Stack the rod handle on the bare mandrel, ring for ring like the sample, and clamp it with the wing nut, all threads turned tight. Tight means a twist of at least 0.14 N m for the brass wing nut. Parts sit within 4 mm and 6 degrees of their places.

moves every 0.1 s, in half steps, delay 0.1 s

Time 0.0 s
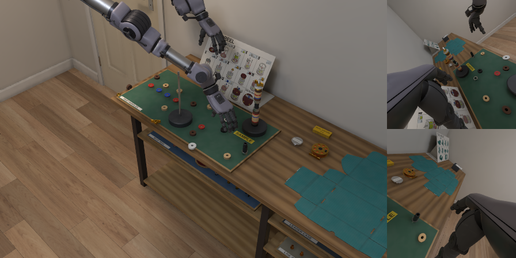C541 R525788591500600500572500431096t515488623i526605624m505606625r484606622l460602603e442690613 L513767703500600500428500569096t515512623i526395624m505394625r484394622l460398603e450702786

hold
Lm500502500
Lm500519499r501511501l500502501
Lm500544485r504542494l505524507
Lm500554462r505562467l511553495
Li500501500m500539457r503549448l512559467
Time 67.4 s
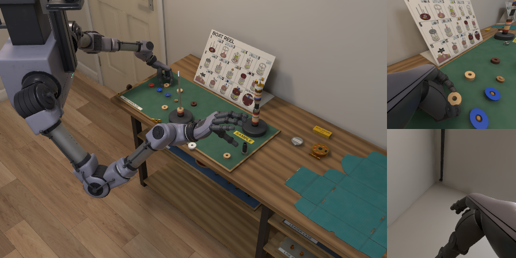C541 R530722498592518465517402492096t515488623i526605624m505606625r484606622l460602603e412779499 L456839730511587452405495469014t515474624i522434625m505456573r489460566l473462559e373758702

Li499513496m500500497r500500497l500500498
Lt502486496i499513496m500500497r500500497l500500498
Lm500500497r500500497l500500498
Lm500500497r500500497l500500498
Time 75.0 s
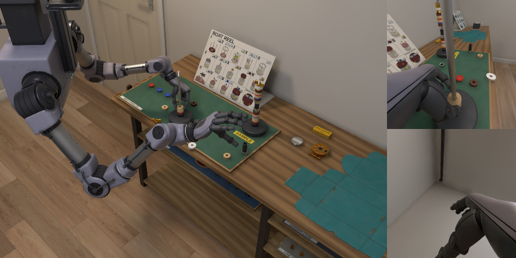C541 R530722498592518465517402492096t515488623i526605624m505606625r484606622l460602603e412779499 L478822659490587452401493508016t514475624i522433626m505455563r488457555l472460551e377781676

Lt500504500i500496500
hold
Lt500502500i500497500m500501503r500501503l500501502
Lm500501507r500503506l501502505
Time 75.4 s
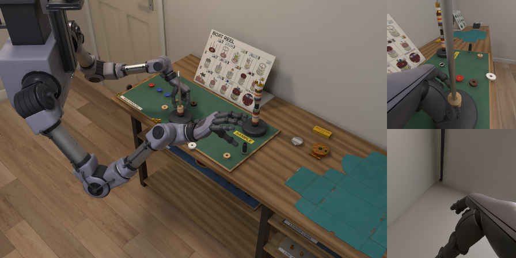C541 R530722498592518465517402492096t515488623i526605624m505606625r484606622l460602603e412779499 L478822659490587452401493508021t514479624i523429626m505455563r488457555l472460551e377781676

L502500506t500503500i500497500m500502507r500502508l501502506
L504498517t501505500i501495500m500500506r500501506l500501505
L508492533m500500504r500500504l500501503
L513486554m500499503
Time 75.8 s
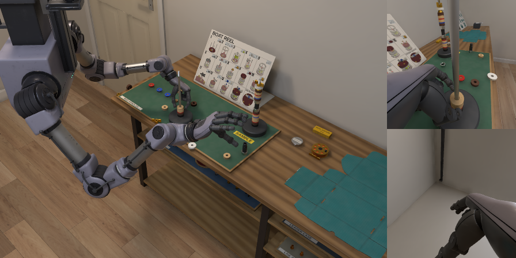C541 R530722498592518465517402492096t515488623i526605624m505606625r484606622l460602603e412779499 L478822661490587452401493508026t515482624i523425626m505457571r489460564l473462558e378780677

L510486574r500500502l500500501
L500490590500502500500m500500501l500500501
L482500600498502501500
L468510601498502501500
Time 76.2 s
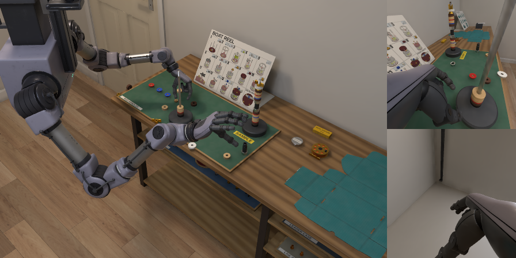C541 R530722498592518465517402492096t515488623i526605624m505606625r484606622l460602603e412779499 L479819678489587452401493509028t515483624i523424626m505456574r489460566l473462559e380773687

L455520597498502501500
L449526591
L446528587
L446528579500500497500
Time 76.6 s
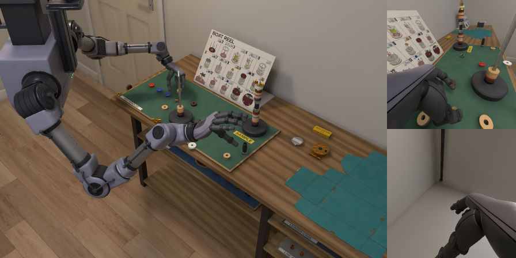C541 R530722498592518465517402492096t515488623i526605624m505606625r484606622l460602603e412779499 L469824699488586451401492510028t515484624i523424626m505457574r489460566l473462559e378763697

L450526569500498497500
L459520553500498497500
L469514539502498499500
L479510527
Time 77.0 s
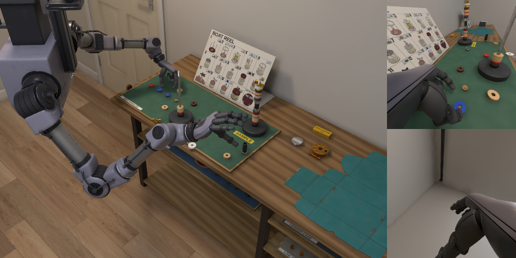C541 R530722498592518465517402492096t515488623i526605624m505606625r484606622l460602603e412779499 L460829712491587451401495509028t515484624i523424626m505457574r489460566l473462559e375758702

L489506512
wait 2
L500500500
hold
L502502496
